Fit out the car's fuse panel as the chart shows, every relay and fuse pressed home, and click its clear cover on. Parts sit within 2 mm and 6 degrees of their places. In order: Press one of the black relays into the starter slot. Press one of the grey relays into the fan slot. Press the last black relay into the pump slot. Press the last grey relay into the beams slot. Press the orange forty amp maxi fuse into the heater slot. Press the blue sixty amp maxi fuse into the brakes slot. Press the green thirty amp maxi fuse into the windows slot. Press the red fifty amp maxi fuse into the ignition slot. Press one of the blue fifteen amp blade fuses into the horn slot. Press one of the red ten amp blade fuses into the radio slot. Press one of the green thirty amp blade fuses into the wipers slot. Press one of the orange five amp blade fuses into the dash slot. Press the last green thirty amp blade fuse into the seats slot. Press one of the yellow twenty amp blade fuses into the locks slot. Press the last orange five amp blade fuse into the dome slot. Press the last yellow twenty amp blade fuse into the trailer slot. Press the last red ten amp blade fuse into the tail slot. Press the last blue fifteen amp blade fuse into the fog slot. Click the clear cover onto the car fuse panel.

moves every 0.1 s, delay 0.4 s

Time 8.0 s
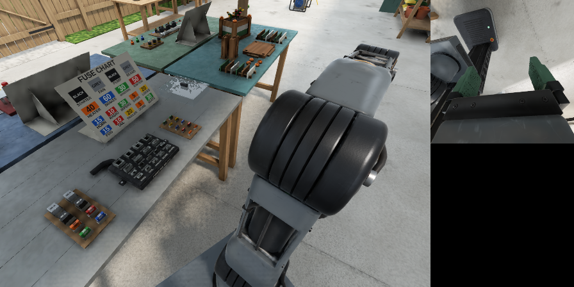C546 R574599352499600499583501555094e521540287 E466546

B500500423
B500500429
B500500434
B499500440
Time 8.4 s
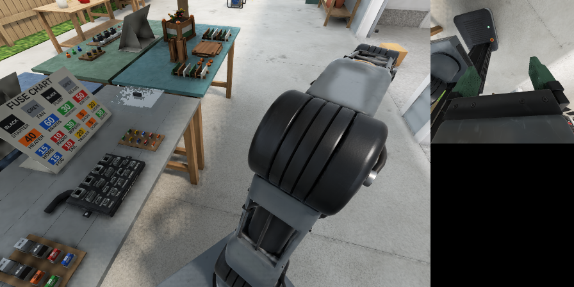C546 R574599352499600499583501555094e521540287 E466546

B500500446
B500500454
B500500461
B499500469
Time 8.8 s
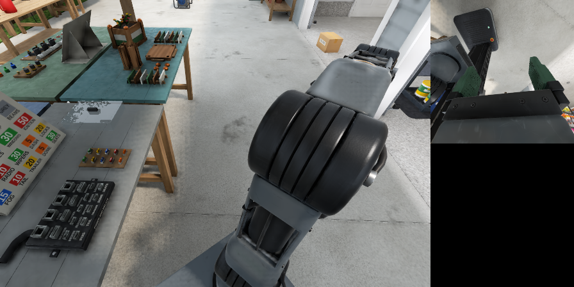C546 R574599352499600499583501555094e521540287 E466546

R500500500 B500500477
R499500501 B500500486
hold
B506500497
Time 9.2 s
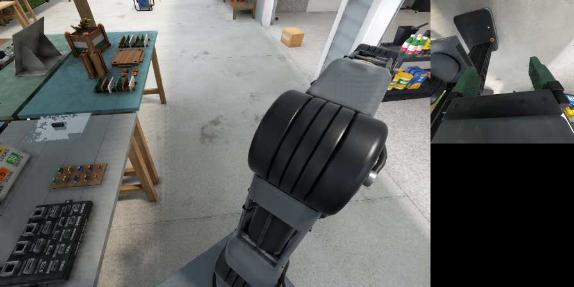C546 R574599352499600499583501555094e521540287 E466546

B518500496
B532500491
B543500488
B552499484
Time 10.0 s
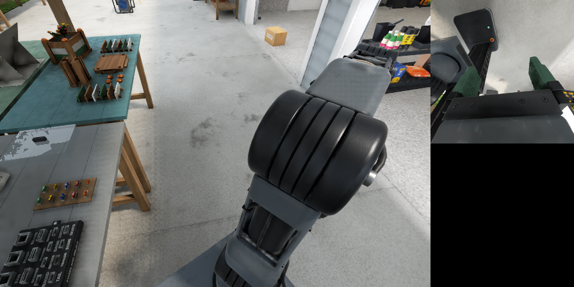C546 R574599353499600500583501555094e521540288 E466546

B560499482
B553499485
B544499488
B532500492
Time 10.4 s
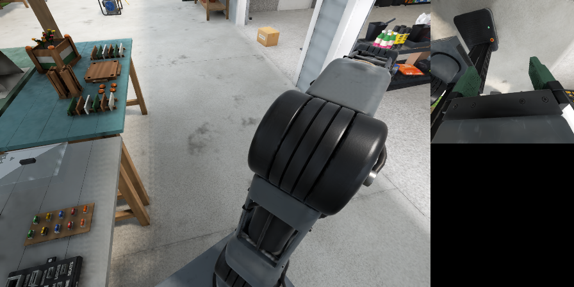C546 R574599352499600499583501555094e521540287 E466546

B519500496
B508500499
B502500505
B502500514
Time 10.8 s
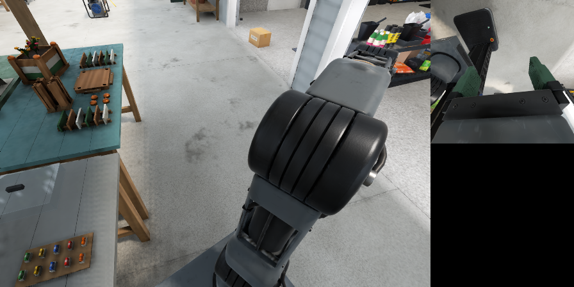C546 R574599352499600499583501555094e521540287 E466546

B506500524
R498500501 B509500533
B511500542
B512500550
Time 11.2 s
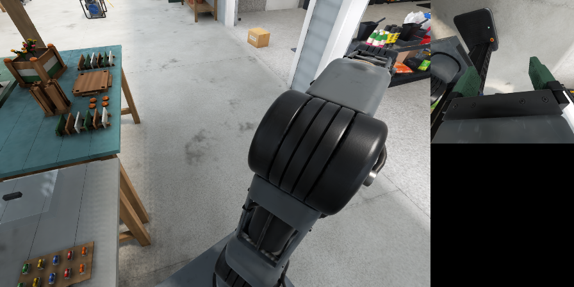C546 R574599352499600499583501555094e521540287 E466546

B514501557
B516501563
B518501569
R499500501 B519501573
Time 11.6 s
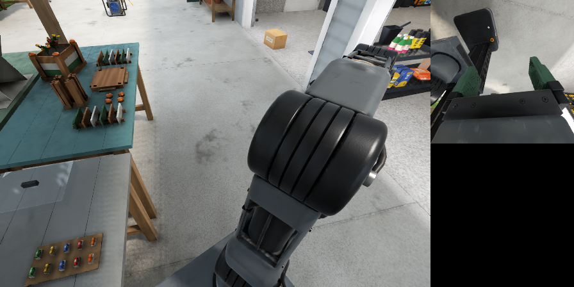C546 R574599352499600499583501555094e521540287 E466546

B520501578
B520502581
B521502585
B522502585
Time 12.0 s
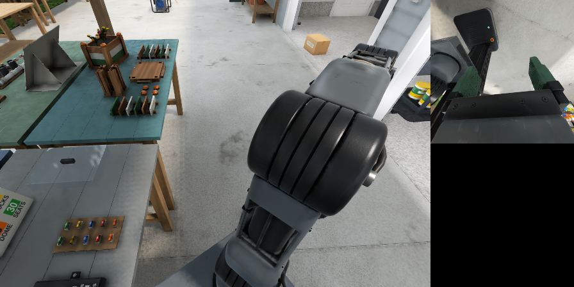C546 R574599352499600499583501555094e521540287 E466546

B522502585
B522502584
B521502582
B521502579
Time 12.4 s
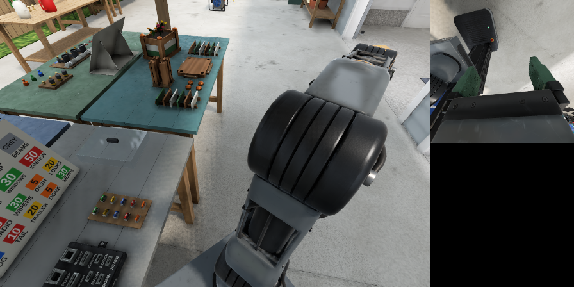C546 R574599353499600499583501555094e520540288 E466546

B519502575
B518502570
B517501564
B516501559
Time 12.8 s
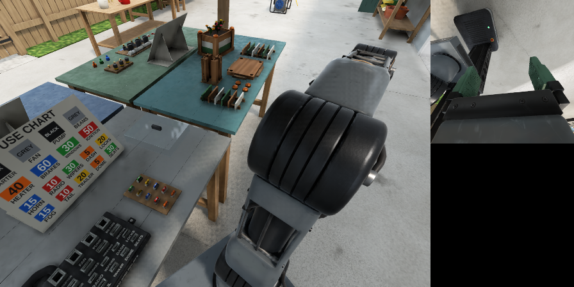C546 R574599353499600499583501555094e521540287 E466546

R500500500 B514501552
B511501546
B509501537
B507501528
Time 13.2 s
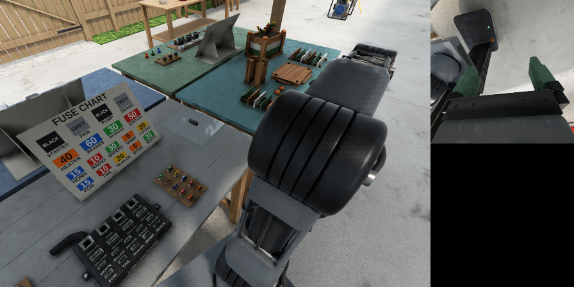C546 R574599353499600499583501555094e521540288 E466546

R501500500 B505501519
B503501510
R501500499
hold
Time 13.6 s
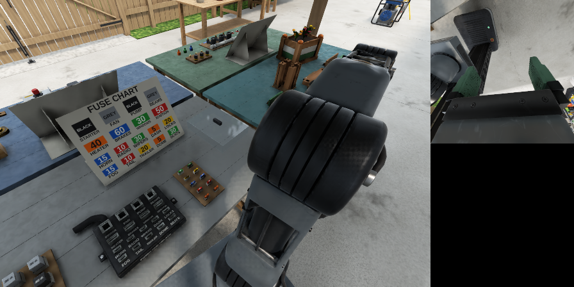C546 R574599353499600499583501555094e521540287 E466546

hold
B500500500 E508502
E532506
E566513
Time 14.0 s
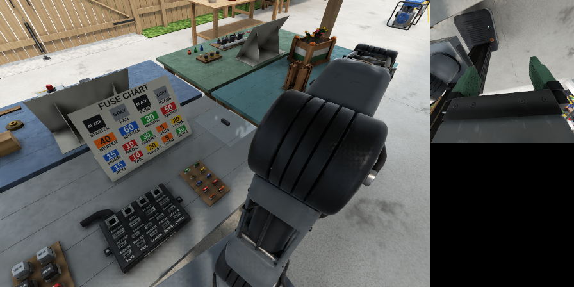C546 R574599353499600499583501555094e521540287 E466546

E598519
E618523
E621523
E604520
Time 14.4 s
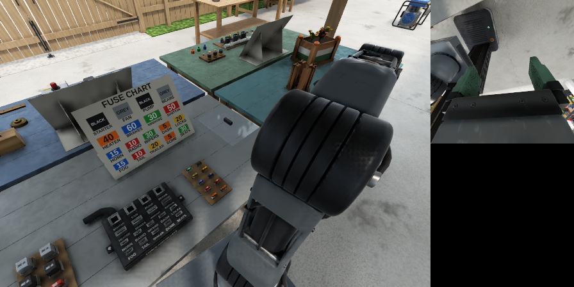C546 R578599350499600499585501552094e523540287 E468546

E571513
hold
hold
hold
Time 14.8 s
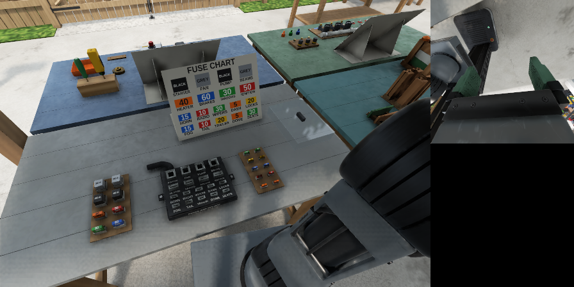C551 R616598312499600500599501517094e541539274 E490551

hold
hold
hold
R497500502500499500460
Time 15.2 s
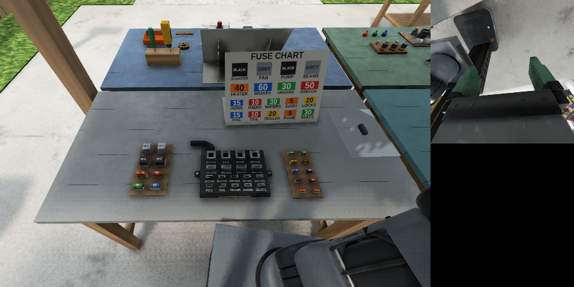C554 R634597274499600500599501487094e551538260 E508554

R492500504500498500460
R483500507500496500460
R476500510500494500500
R471500513500492500460
R469500514500492500460
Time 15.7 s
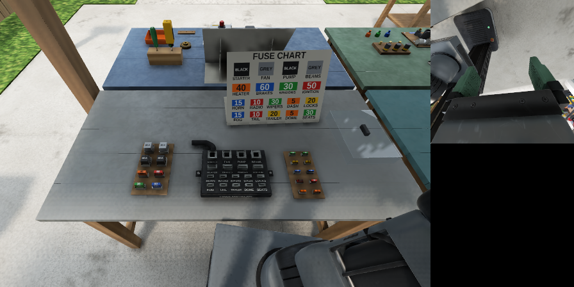C554 R633597273499600500599501487094e551538259 E508554

R468500514500492500500
R468500514500492501500
R467500515500491501500
R468500515500491500500
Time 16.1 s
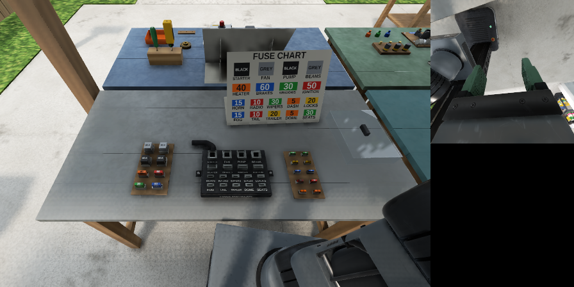C554 R623597278500600500600500496064e543537258 E508554

R468499514501492500500
R468499514501492501500
R468500514500492501500
R468500514500492500500
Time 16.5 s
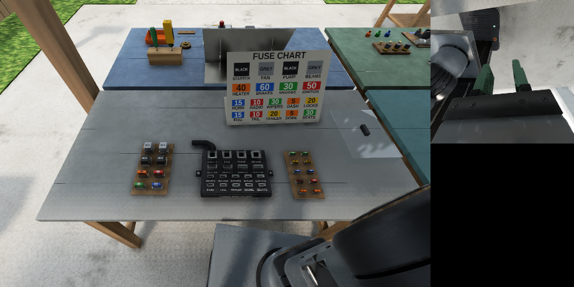C554 R609597284500600499600501509038e532538254 E508554

R468500514500492500500
R468500514500492501500
R468500515500491501500
R468500515501491501500
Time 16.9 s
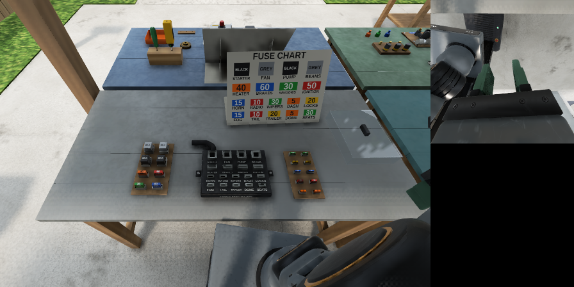C554 R595597290500600499598501521038e524540247 E508554

R468500515501492500500
R468500515500492500500
R468499515500492501500
R468499515501492501500
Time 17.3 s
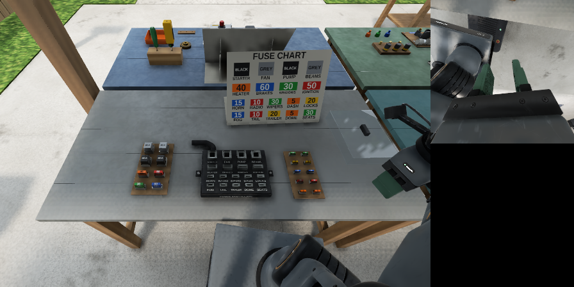C554 R582597296500600499594501533038e521543238 E508554

R468500515501492501500
R467500515500491501500
R467500515500491500500
R468500515500492500500
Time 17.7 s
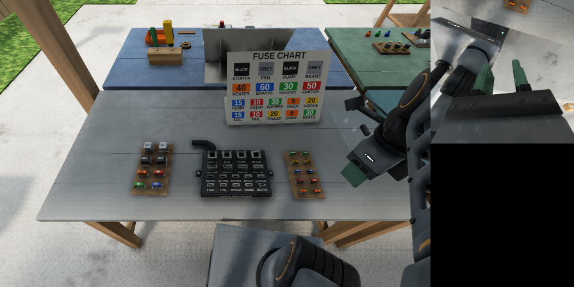C554 R568597302500600499590500544038e525545230 E508554

R468500515500492501500
R467499515500492501500
R467499515501492501500
R468500515501492501500
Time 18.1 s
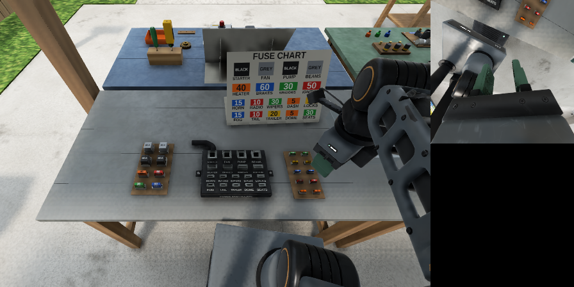C554 R554597308500600499584500555038e534545226 E508554

R468500516500492501500
R467500516500491500500
R467500516500491500500
R467500515500492501500
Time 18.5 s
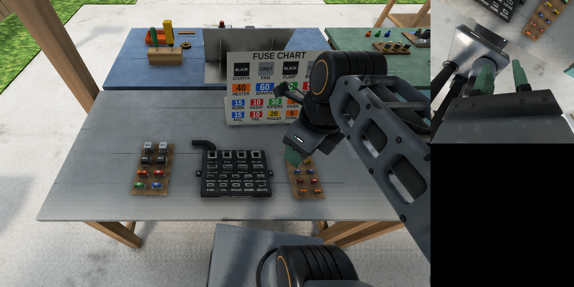C554 R542597313500600499577500563038e543543229 E508554

R467500515500492501500
R468500515500492501500
R468502515500492501500
R468506515501492500500
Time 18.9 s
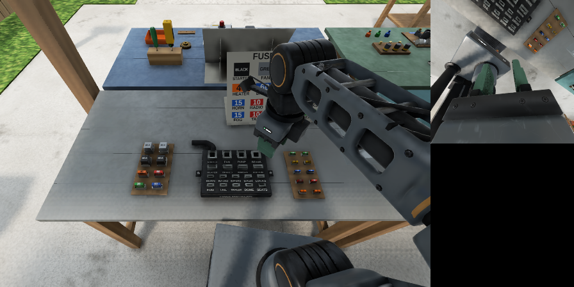C554 R527597320501600499568500574038e547540237 E508554

R467514515501491500500
R468522515500491501500
R468531515500492501500
R468537515500492500500
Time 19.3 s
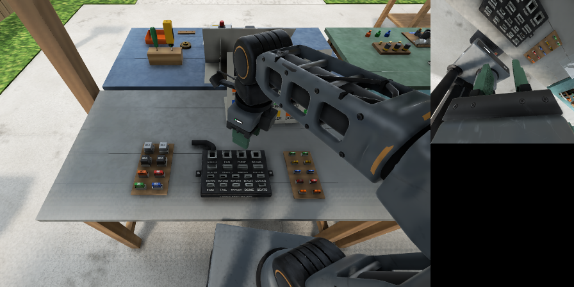C554 R515597325500600499560501580038e547538248 E508554

R467541514500492500500
R467544515500492501500
R468545515501491501500
R468546515501491500500
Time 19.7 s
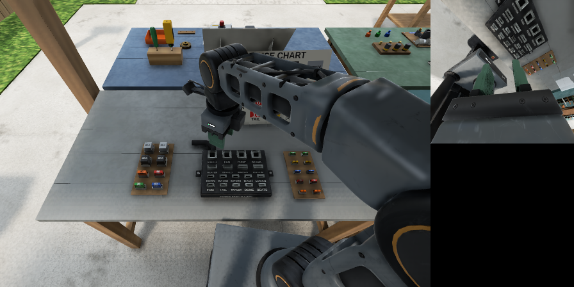C554 R501606332500600500549500587038e542537260 E508554

R468545515500492500500
R468543515500492501500
R469540515501492501500
R468538515501492500500
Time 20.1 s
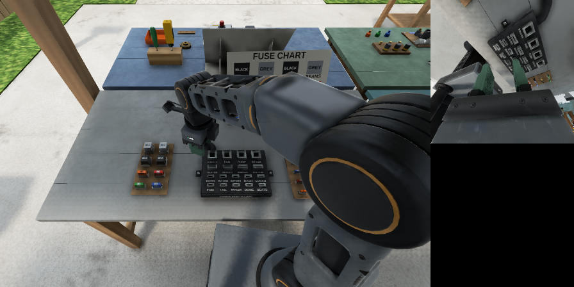C554 R486626338500600500537500593038e532540274 E508554

R467534515500491500500
R468530515500491501500
R468525515500491501500
R468521515501492500500
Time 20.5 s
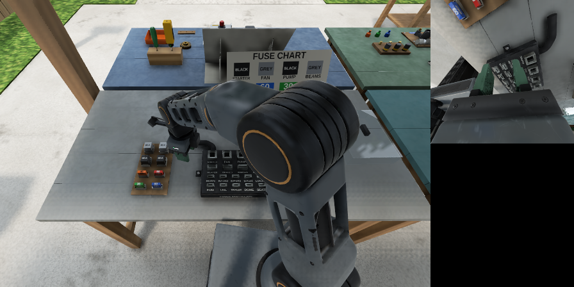C554 R472644344500600500526500597038e519547288 E508554

R469516515501492500500
R470512514500492501500
R475508512500493501500
R481506509501495500500
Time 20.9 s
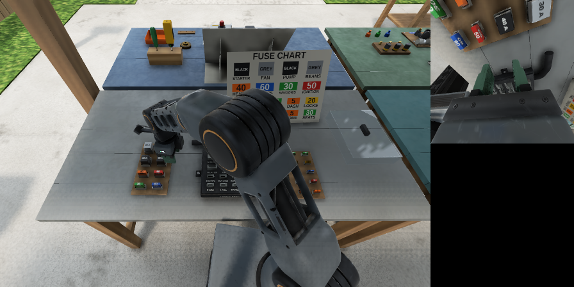C554 R460655350500600499514501599038e507558298 E508554

R488503505501497500500
R494501503
hold
hold
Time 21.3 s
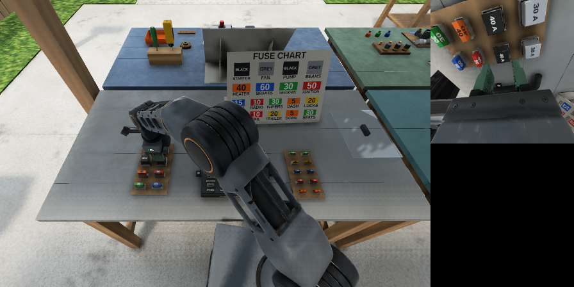C554 R447661356500600500502500600038e499568303 E508554

hold
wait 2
R502505499
R504511498
R505513497
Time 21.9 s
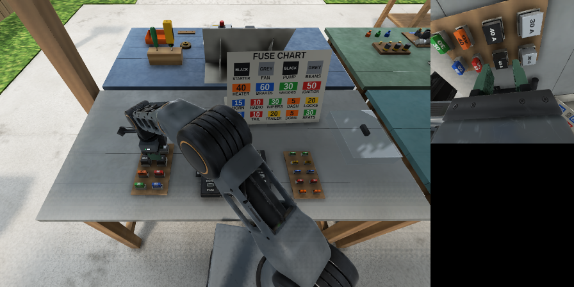C554 R444662357500600500500500600038e497571304 E508554

R504513497
R502513498500500501500
R501513500
R500511501
R500509500
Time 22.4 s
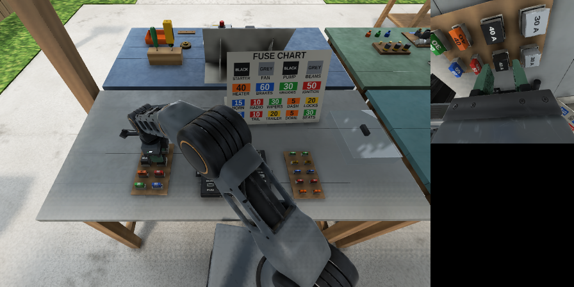C554 R445664356500600500500500600038e497572304 E508554

R500506500
R500503500
hold
hold
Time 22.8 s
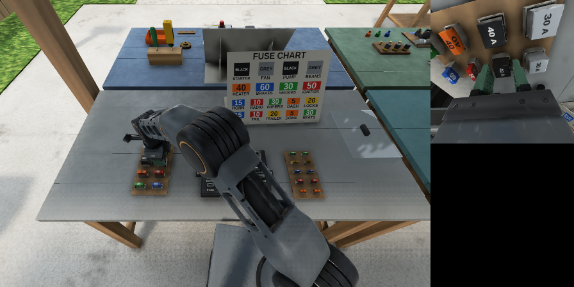C554 R446670356500600500500500600038e496574305 E508554

R500500500500500500462
hold
hold
hold
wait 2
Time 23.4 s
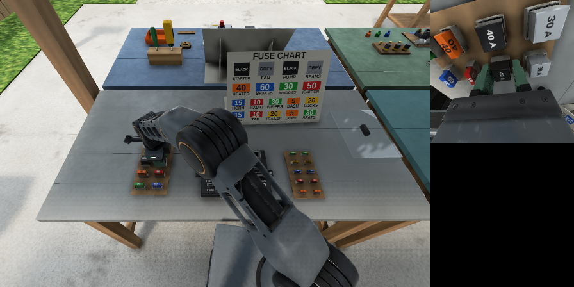C554 R446672356500600500500500600038e496575306 E508554

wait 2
R500494499
R501488499
R504480500
R508475501
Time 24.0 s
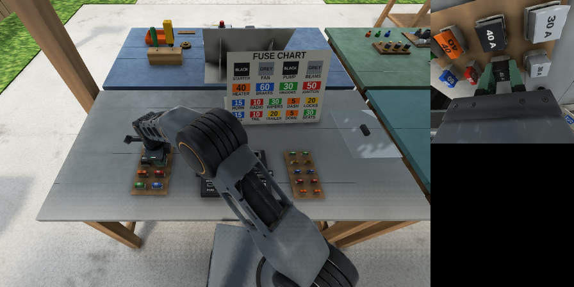C554 R446672356500600500500500600026e496575306 E508554

R519473502
R531474502
R543481503
R549489503
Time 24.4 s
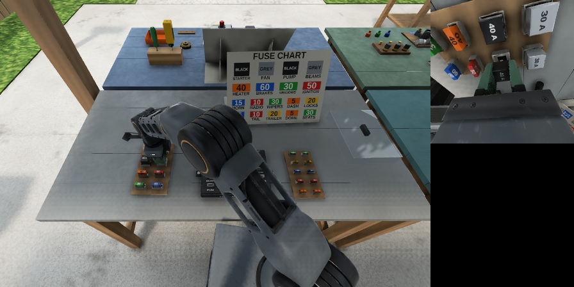C554 R447666356499600500500500600026e497572304 E508554

R553495504
R554499504
R553502504
R550503504
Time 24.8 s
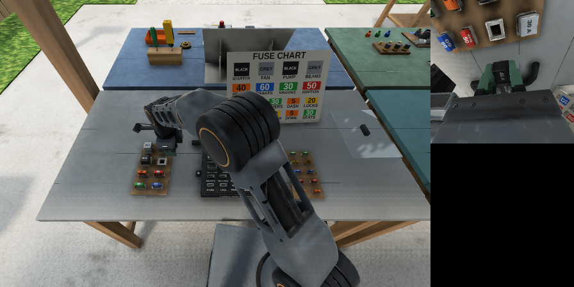C554 R458657357499600500500500600026e505562302 E508554

R542503503
R532504503500499499500
R519503502
R509502501
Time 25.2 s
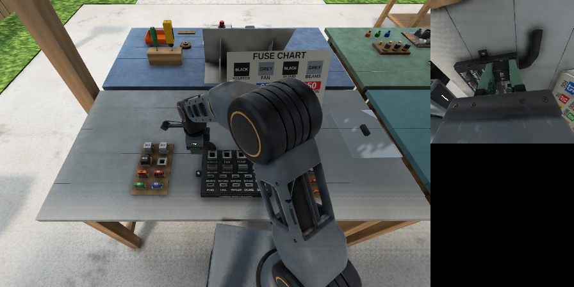C554 R481657358499600500500500600026e517555300 E508554

hold
hold
hold
hold
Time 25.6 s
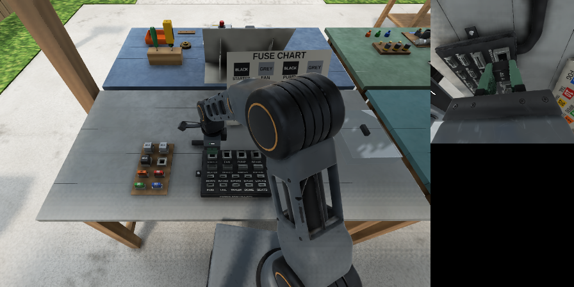C554 R495658359499600500500500600026e523553301 E508554

hold
R499506500
R498511500
R498510500
R499505500500501500500
R500505500
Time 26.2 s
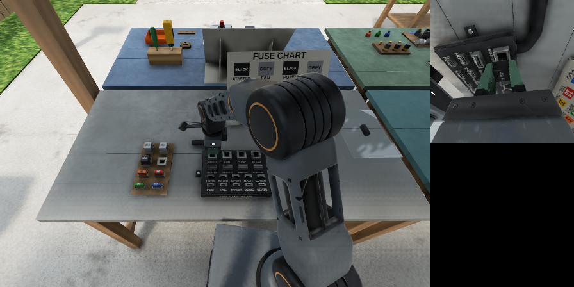C554 R495658359500600500500500600026e523553301 E508554

R500507500
R500509500
R500509500
R500511499
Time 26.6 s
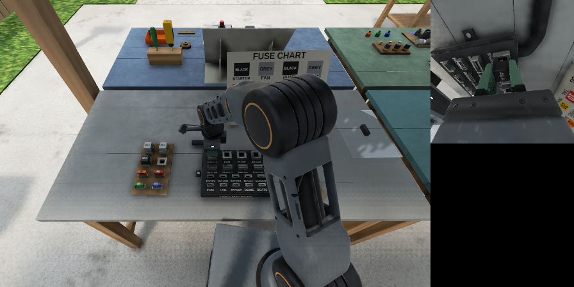C554 R495662359500600500500500600026e522555303 E508554

R501514499
R501517499
R501519499
hold
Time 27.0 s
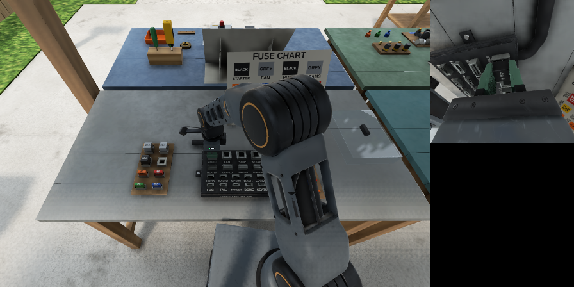C554 R495665360500600500501500600026e521556304 E508554

R501513499
R500506499
R500499499
R500498499
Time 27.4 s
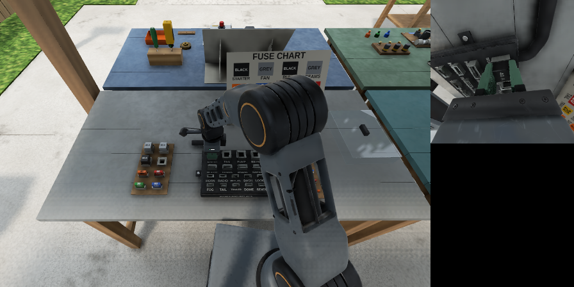C554 R494666360499600500501500600026e520557306 E508554

hold
hold
R500498499500500500511
hold
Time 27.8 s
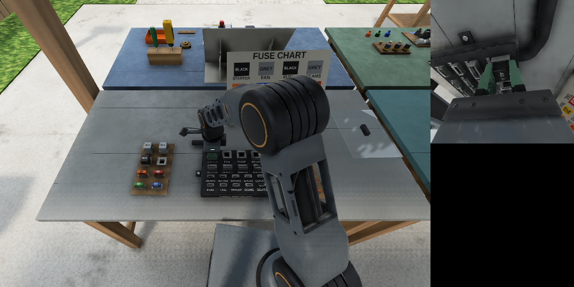C554 R495666359500600500500500600026e521556304 E508554

hold
hold
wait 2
R501498501
R501493500
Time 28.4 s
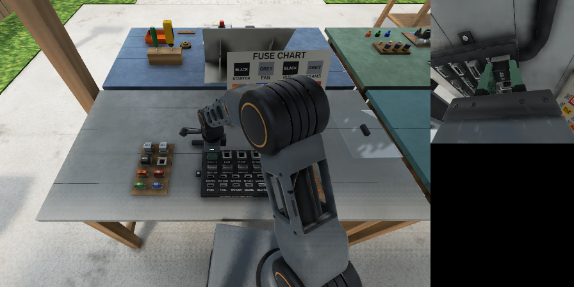C554 R495666359500600500500500600032e521557304 E508554

R500489500
R498486500
R491488502
R481492505
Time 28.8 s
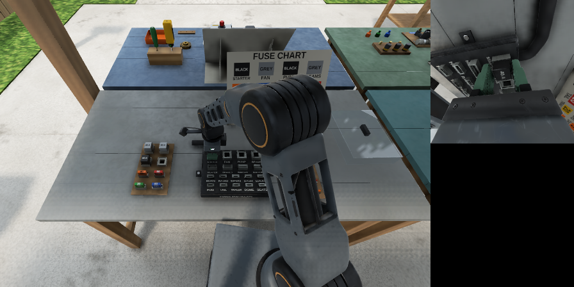C554 R495665359500600500500500600037e521556304 E508554

R468497508
R455499510
R448500511
R445501513
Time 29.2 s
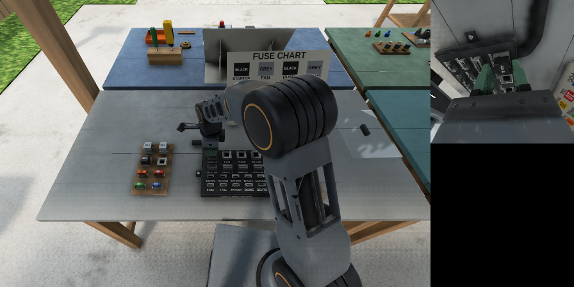C554 R492660360499600500501500600037e521554302 E508554

R445505513
R445511513
R450514511
R460513509
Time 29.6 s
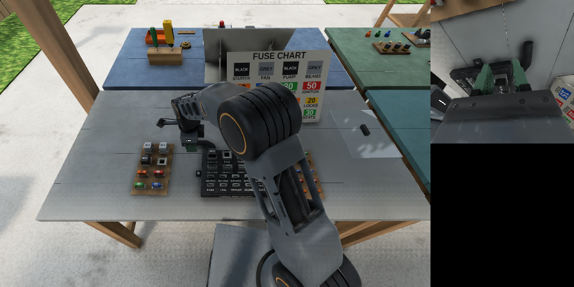C554 R473659364500600500500500600037e513560305 E508554

R473509506
R486506504
R495503502
hold
